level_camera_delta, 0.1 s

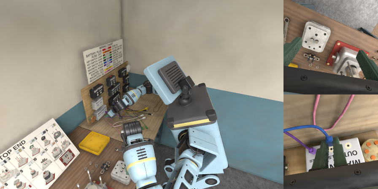R -275 822 975, -63 74 25, -37 0 -93, 11. L -25 642 428, 0 100 0, -20 0 -98, 110. Base. Camera 870, 2 52 85, 100 -4 0

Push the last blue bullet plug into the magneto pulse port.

R500500500500500500489 L500500500
